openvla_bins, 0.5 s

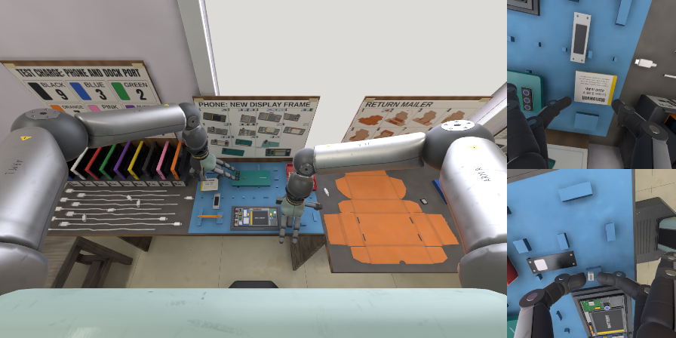R 134 179 751, 0 58 81, -13 81 -58, 13, tips 0 -16 129, 23 101 131, 0 14 131, -23 103 129. L -185 35 805, 1 59 81, -99 9 -5, 61, tips 0 40 145, 23 -103 129, 0 -38 147, -23 -103 129. Base. Head 0 54. Camera 722, 0 -59 -81

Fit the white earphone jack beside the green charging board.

128 129 129 128 130 131 9 128 132 128 128 128 128 128 124 128 128 128 128 128 128 128 128 128 128 123 128 128 128 128 128 128 128 128 128 128 128 128 128 128 128 128 128
